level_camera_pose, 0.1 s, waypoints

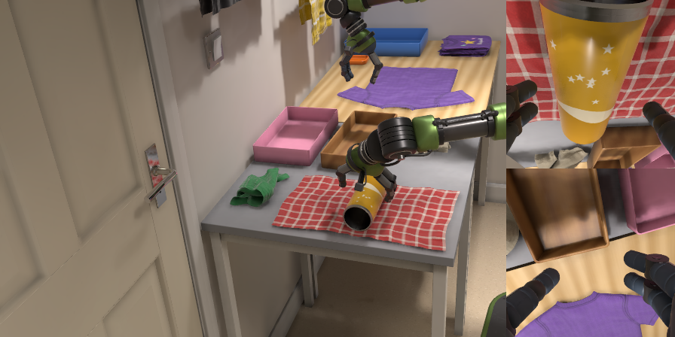R 260 673 1810, -2 100 7, -83 -6 55, 60, tips 0 -38 145, 12 39 147, -12 39 147. L 191 775 1308, 6 90 44, -90 -14 40, 100, tips 0 59 145, 12 -57 147, -12 -58 147. Base. Camera 849, -5 47 88, 99 11 0
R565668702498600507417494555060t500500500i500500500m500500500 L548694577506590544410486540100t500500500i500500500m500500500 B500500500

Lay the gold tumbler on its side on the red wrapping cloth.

R565668702498600507417495555046t500505499i500496499m500496499 L548694577506590544410486541100
